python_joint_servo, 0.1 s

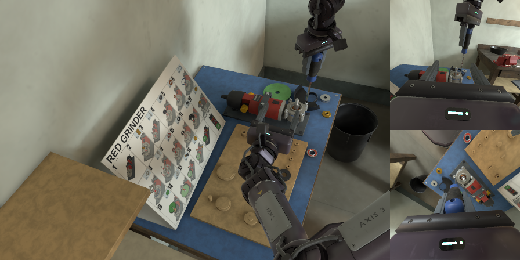R joints 123 51 -132 130 -67 2 -156, 372 -225 224, 4 -5 -100, 66 75 -1, 32. L joints 48 44 -94 94 4 40 -132, 412 -54 192, 0 -100 1, -100 0 0, 75. Torso joints 848. Base. Camera 269 607 898, 36 -55 -75, -90 -43 -12
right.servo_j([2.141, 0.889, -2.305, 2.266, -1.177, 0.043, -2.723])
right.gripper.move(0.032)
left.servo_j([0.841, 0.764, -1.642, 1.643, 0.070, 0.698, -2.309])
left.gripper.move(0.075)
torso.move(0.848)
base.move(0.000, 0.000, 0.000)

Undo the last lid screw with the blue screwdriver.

right.servo_j([2.134, 0.892, -2.301, 2.264, -1.179, 0.042, -2.673])
right.gripper.move(0.000)
